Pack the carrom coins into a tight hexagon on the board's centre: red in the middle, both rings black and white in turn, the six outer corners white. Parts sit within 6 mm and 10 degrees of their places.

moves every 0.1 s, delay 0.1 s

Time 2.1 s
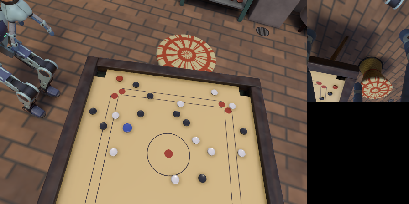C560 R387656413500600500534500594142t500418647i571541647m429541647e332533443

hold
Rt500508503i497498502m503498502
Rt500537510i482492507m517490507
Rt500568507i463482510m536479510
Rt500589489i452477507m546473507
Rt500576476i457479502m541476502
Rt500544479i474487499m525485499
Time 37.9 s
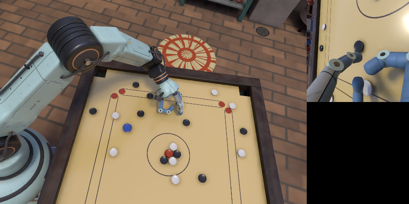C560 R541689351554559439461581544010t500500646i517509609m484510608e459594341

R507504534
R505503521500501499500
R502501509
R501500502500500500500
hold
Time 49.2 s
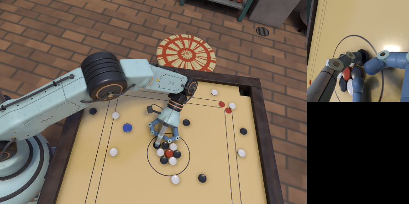C560 R519695316464557426525582551010t500499647i517509609m484510608e475612331

R500495500
R499490500
R495491502500502500500t500501500
R489495506500505500500t500498501
R480496511500510500500
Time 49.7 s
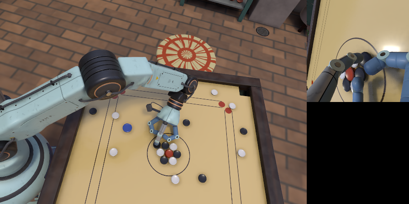C560 R516692317462557427527582551011t500502646i517509609m484510608e474609331

R471495515501514500500
R467494516501515499500
R465494517501516499500
R463495518501517500500
R464497518501517500500
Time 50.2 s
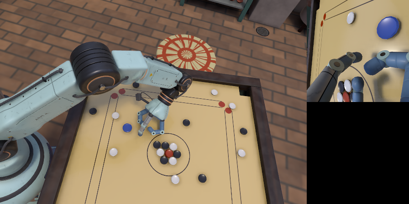C560 R500689325446559439539581544010t500500647i517509609m484510608e471603331

R464497518501518500500
R464498517501518499500
R464499517501517499500
R464499518501517500500
R464500518501517500500
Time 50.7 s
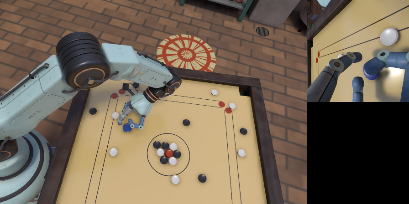C560 R480688335431560459552580530010t500500647i517509609m484510608e466595329

R463501517501518499500
R463502517501518499500
R463503517501517499500
R465503517501516499500
R469502515501515499500
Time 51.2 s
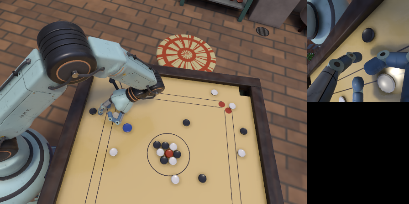C560 R460689345423561482560579513010t500500647i517509609m484510608e460586326

R477502511500511500500
R485501506500507500500
R493501503
hold
hold
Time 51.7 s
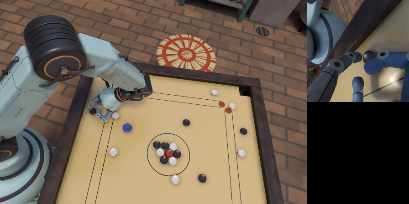C560 R450690349422562493562579505010t500500647i517509609m484510608e456582325

hold
R500508500
R500515500
R501513500
R501508499
R502504495
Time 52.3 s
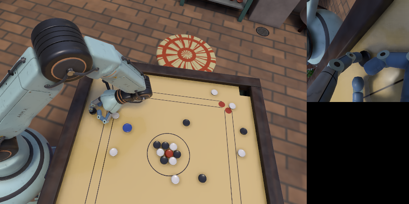C560 R451694349421562493561579505010t500500647i517509609m484510608e458584326

R505501488500498500500
R511501478500494500500
R516501468500492499500t500503498
R521500462500491499500
R526500460500490499500t500504498
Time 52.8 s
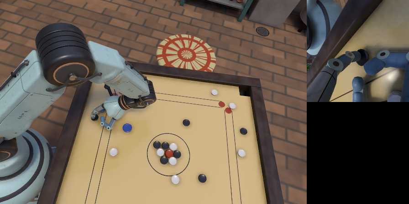C560 R455695340422562488561579509011t500497648i517509609m484510608e460585323

R531501462500489499500t500504498
R534501466500489499500
R539501469499489499500
R543501471499488499500t500504498
R546501474500488500500
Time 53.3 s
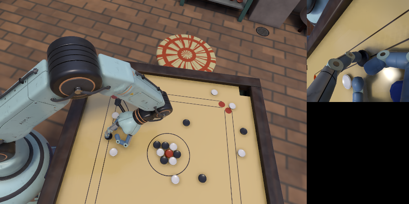C560 R473695321427563475559578521010t500499647i517509609m484510608e465589318

R547501477500488500500
R548501478499488499500t500504498
R548501479499488499500
R546502481500489500500
R542502483500490500500
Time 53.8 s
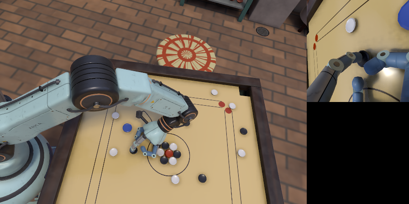C560 R498695308433563460554578533010t500500647i517509609m484510608e474601317

R535501486499492499500
R527501489500493499500
R519501492500495499500
R512502496500497500500
R505502498
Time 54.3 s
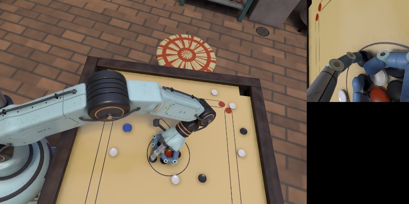C560 R515695301439563452549577540010t500500647i517509609m484510608e480611316

hold
R500501500
hold
hold
R500496500
R499490500
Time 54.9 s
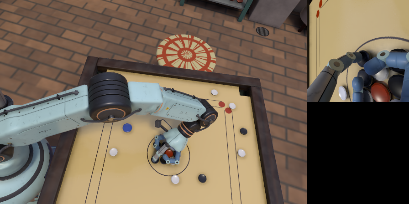C560 R517695301440563451549578540010t500501646i517509609m484510608e480612316

R492490502500498500500t500501500
R483492504499495500500t500498501
R468492506499492500500t500497501
R456491508499489501500
R449493509499488501500
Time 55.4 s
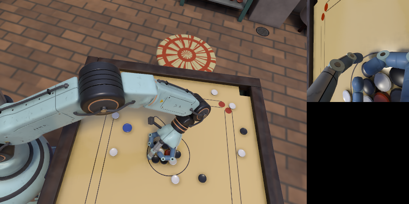C560 R509691302443563446546578543011t500501646i517509609m484510608e475602317

R448496509499487501500
R450500509499488501500
R454503509499489501500
R464504506500492501500
R478503504500495501500
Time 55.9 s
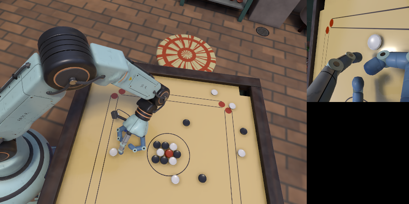C560 R480689306458561432533580551010t500500646i517509609m484510608e458583323

R490502502
hold
hold
hold
R500508500
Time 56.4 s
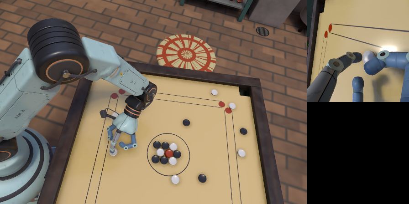C560 R476690307459560431531580552010t500500646i517509609m484510608e457582324

R500514500
R501513500
R501508500
R505504498500498500500
R511501496500496500500
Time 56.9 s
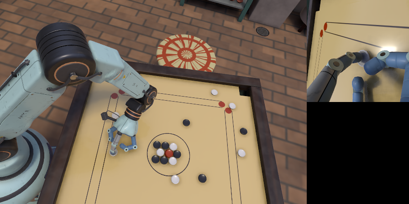C560 R477695307459560431531580552010t500500646i517509609m484510608e460586325

R521500495500494500500t500501500
R531500495500492500500
R539501498502489499500t500502500
R544500501503488498500
R544500505502487499500
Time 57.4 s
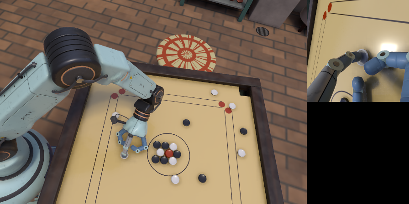C560 R490695305468561427524579556011t500498648i517509609m484510608e462589325

R542501507500488500500t500503498
R536501508500490499500
R528501506500492499500
R518501503500494500500t500503498
R511501502500496500500
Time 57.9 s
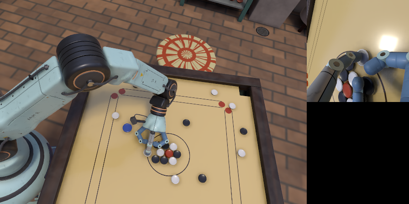C560 R512695308483562423513578561010t500499647i517509609m484510608e467595327

hold
Rt500503499
hold
hold
R500495500t500503498
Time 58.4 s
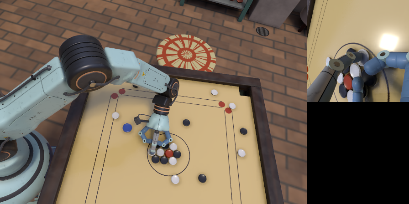C560 R514695309485562423511578561010t500500647i517509609m484510608e467596328

R498490501
R493490506500498500500t500501500
R486493513500495500500t500498501
R475494524499491500500
R466492532498487500500
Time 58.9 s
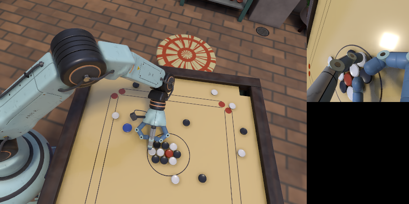C560 R509691313490562422508578562010t500501646i517509609m484510608e464592328

R461493537498485500500
R459495538498485500500
R460498538498486500500
R460501538498486500500
R461504536498486500500
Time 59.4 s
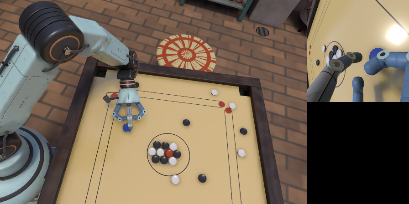C560 R489688332513559420492581558010t500500646i517509609m484510608e450583338

R463505534499487501500
R473504525499491501500
R483502516499494500500
R493501507
hold
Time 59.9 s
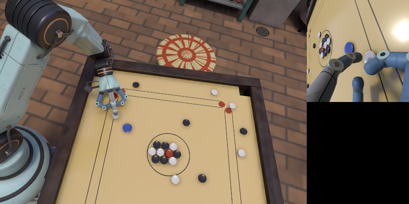C560 R474690346528557422482582553010t500500646i517509609m484510608e441583348

hold
R500508500
R500515500
R500514500
R501508500
